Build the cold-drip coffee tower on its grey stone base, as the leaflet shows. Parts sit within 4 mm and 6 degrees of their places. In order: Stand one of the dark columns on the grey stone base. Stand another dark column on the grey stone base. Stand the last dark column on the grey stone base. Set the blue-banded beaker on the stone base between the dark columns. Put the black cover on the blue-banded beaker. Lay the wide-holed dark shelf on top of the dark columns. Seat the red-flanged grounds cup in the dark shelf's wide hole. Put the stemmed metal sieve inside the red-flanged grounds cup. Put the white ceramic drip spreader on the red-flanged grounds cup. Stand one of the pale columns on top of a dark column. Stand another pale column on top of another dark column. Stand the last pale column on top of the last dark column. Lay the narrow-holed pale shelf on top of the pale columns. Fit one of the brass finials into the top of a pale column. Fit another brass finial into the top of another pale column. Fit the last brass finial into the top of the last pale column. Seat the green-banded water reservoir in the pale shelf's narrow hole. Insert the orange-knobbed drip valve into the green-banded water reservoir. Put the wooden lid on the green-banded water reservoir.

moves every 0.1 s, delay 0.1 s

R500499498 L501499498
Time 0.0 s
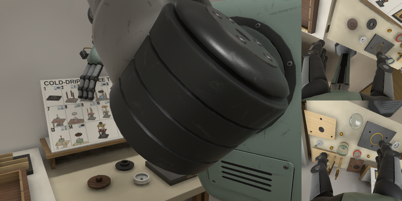C512 R560547497500600499440499420126t500425645i523574647m500574647r477574647e613454447 L457529434500600500560500580126t500576645i523426647m500426647r477426647e468455358

R501496498 L501497498
R501490499e498492502 L500491498e501493502
R501482499e498483502 L500482498e501484502
R500475498e498478501 L500475498e502479503
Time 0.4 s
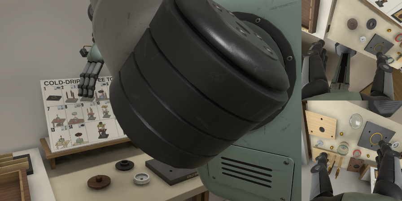C512 R560544498500600499440499420126t500425645i523574647m500574647r477574647e613453447 L457526435500600500560500580126t500576645i523426647m500426647r477426647e469454358

R500472498e498476500 L501472497e505478503
R500472498e497476500 L501473498e505478503
R501476498e498479501 L501477498e503480503
R500479498e498480502 L500480498e501482503
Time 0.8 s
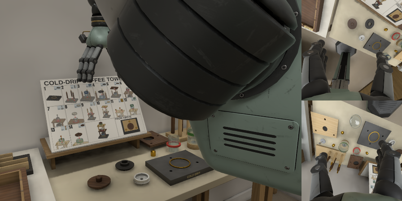C512 R560533497500600499440499420126t500425645i523574647m500574647r477574647e613442447 L457515434500600500560500580126t500576645i523426647m500426647r477426647e469443358

R500482499e498481503 L500482498e499482502
R500488498e499486504 L500488498e497486502
hold
hold
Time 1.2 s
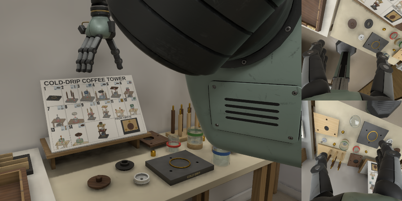C512 R560527497500600499440499420126t500425645i523574647m500574647r477574647e613434447 L457509434500600500559500580126t500576645i523426647m500426647r477426647e468435358

R501499499
hold
hold
B500499500
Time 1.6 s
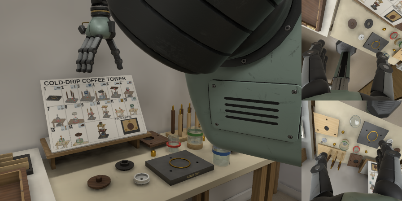C512 R560527498500600499440499420126t500425645i523574647m500574647r477574647e613434447 L457509435500600500560500580126t500576645i523426647m500426647r477426647e468435358

B500494500
B500487500
B500480500
B500473500
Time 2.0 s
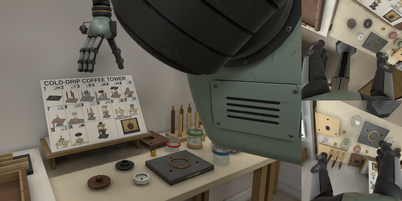C512 R562527500500600499440500420126t500425645i523574647m500574647r477574647e615434449 L458509437500600500559500580126t500576645i523426647m500426647r477426647e470435360

B500466500
B501461500
B501456500
B501451500
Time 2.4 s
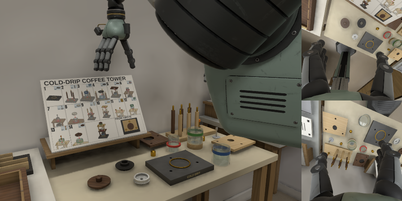C512 R572527513500600499440499420126t500425645i523574647m500574647r477574647e623434461 L468509450500600500560500580126t500576645i523426647m500426647r477426647e478435371

B500448500
B500445499
B500442500
B501441500
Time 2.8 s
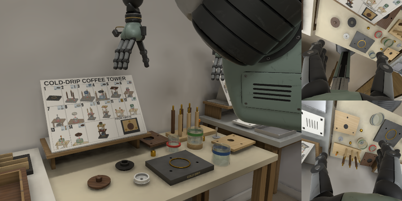C512 R585527531500600499440499420126t500425645i523574647m500574647r477574647e636434479 L482509469500600500560500580126t500576645i523426647m500426647r477426647e491435389

B501442500
B501441499
B500444500
B500446500
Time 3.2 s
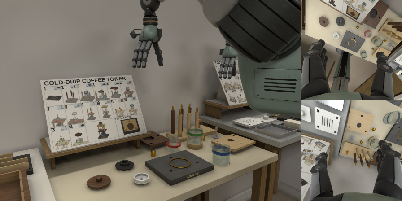C512 R602527555500600499440499420126t500425645i523574647m500574647r477574647e655434504 L498509492500600500560500580126t500576645i523426647m500426647r477426647e510435415

B500450500
B501454500
R499498497 B501458500
B500463500
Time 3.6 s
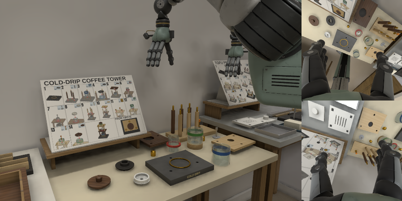C512 R613527570500600499440499420126t500425645i523574647m500574647r477574647e664434517 L509509507500600500560500580126t500576645i523426647m500426647r477426647e519435428

B500469500
B500477500
B500484500
B500491500
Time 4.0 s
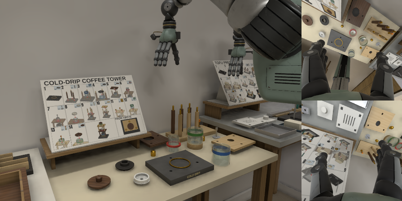C512 R621527580500600499440499420126t500425645i523574647m500574647r477574647e673434530 L517509518500600499560500580126t500576645i523426647m500426647r477426647e528435440

hold
hold
hold
hold
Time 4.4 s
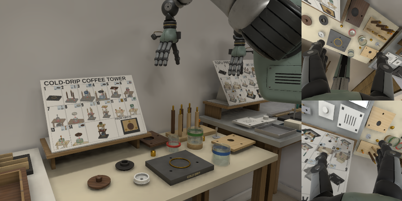C512 R620527580500600499440499420126t500425645i523574647m500574647r477574647e674434530 L517509517500600500560500580126t500576645i523426647m500426647r477426647e528435441

hold
hold
R501499498
R501500497500500501500
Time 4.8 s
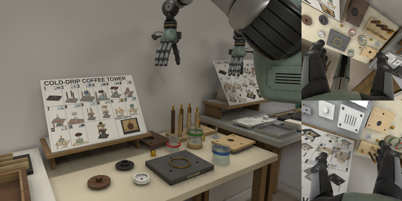C512 R621527581500600499440499420126t500425645i523574647m500574647r477574647e674434530 L517509518500600500560500580126t500576645i523426647m500426647r477426647e529435441

R502501496499500502500
R504503496499500502500
R505506496499500503500 L501499498
R505508496498499503500
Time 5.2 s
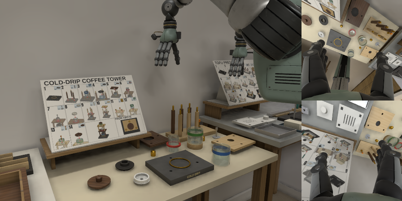C512 R622529580497600497440496420126t500425645i523574647m500574647r477574647e677436530 L517509518500600500560500580126t500576645i523426647m500426647r477426647e528435441

R504509494497499504500e511515504
R503510493497499505500e514518504
R502512492497498506500e515520504
R501514490497498506500e513520504
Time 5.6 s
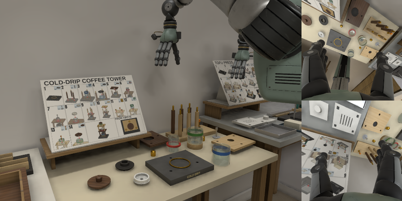C512 R623533578491599494442489419126t500425645i523574647m500574647r477574647e681441530 L517509518500600500560500580126t500576645i523426647m500426647r477426647e529435441

R498516488496497506500e513523505
R495517487496496507500e512526506
R492519486496495508500e511528507
R488519484496494508500e509530508
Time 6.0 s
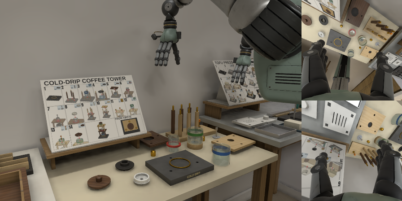C512 R621541573481597488448479417126t500425645i523574647m500574647r477574647e688451531 L517509518500600500560500580126t500576645i523426647m500426647r477426647e528435441

R484519482495493509500e506531509
R480518481495492509500e504532510
R476517479496491509500e501532511
R472516477497489509500e496533513
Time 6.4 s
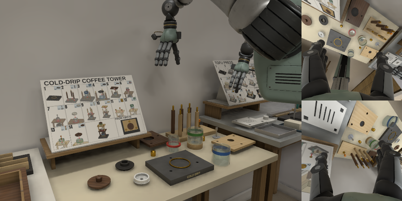C512 R612549566470593478461467414126t500425645i523574647m500574647r477574647e692463534 L517509518500600500560500580126t500576645i523426647m500426647r477426647e528435441

R470514476497488509500e492532514
R468511474498487509500e489530514
R466509473498486509500e487528515
R465506472499485509500e482524515
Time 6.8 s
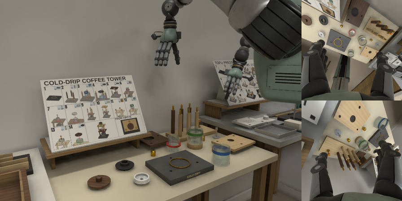C512 R598555556463588469483460410126t500425645i523574647m500574647r477574647e690477539 L517509518500600500560500580126t500576645i523426647m500426647r477426647e528435441

R465504472500484508500e478520516
R465500472501483508500e476515517
R467499471502483507500
R469497472503483507500
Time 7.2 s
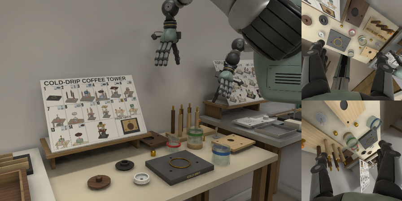C512 R583556545462583460510461409126t500425645i523574647m500574647r477574647e682485546 L517509518500600500560500580126t500576645i523426647m500426647r477426647e528435441

R471495474504483506500e473507514
R474494475505483505500e471499514 Le502501503
R477493477507483505500e472493512
R480492478508483504500e472489511
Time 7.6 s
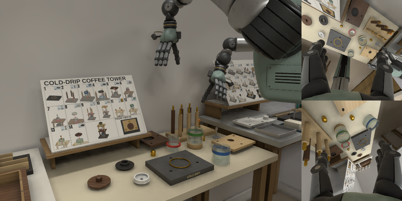C512 R571555535466583456535468412126t500425645i523574647m500574647r477574647e671488553 L517509518500600500560500580126t500576645i523426647m500426647r477426647e528434441

R483492481507484503500e472489510
R487493485507485502500e474487508
R490493487508486502500e476482505
R492493490509487502500e480482504
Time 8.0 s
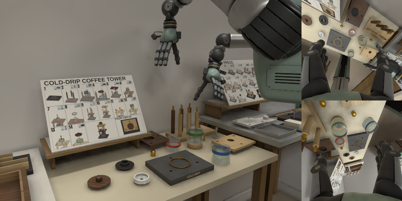C512 R564552528473587459557480420126t500425645i523574647m500574647r477574647e659483558 L517509518500600500560500580126t500576645i523426647m500426647r477426647e528435441

R494493493509488501500e481482503
R495494495508489501500e482481501
R496494496508490500500e484481501
R498494498508492500500e486482499
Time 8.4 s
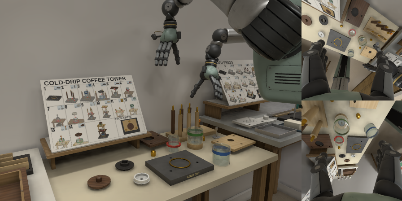C512 R561550526479592467572491431126t500425645i523574647m500574647r477574647e650473559 L517509518500600500560500580126t500576645i523426647m500426647r477426647e529435441

R499494500507493500500e489482498
R500495501506494500500e492484498
R501495501506495499500e491486498
R501495501506495499500e492487498
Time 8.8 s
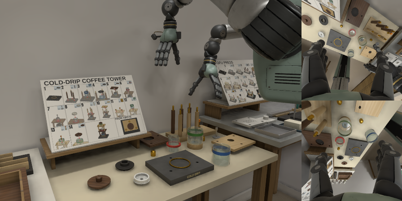C512 R561548528482595473577497437126t500425645i523574647m500574647r477574647e647467558 L517509518500600500560500580126t500576645i523426647m500426647r477426647e529435441

R501496501505496500500e494488497
R501497500503497500500
R501497500502498500500
hold
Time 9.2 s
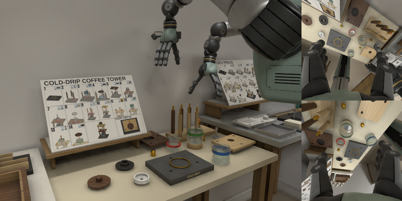C512 R561547529484596478581500441126t500425645i523574647m500574647r477574647e645462557 L517509518500600500560500580126t500576645i523426647m500426647r477426647e529435441

hold
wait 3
R500499497
hold
R501498497
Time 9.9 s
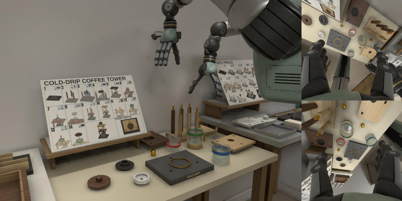C512 R561547529484596479581500441126t500425645i523574647m500574647r477574647e645462557 L517509518500600500560500580126t500576645i523426647m500426647r477426647e529435441

hold
hold
R498503510502496499500t500501500i500499500m500499500r500499500 L495506488500496499500t500498500i500502500m500502500r500502500e489499492
R495508522504492498500t500505500i500495500m500495500r500495500 L488513478500491498500t500495500i500505500m500505500r500505500e478495480
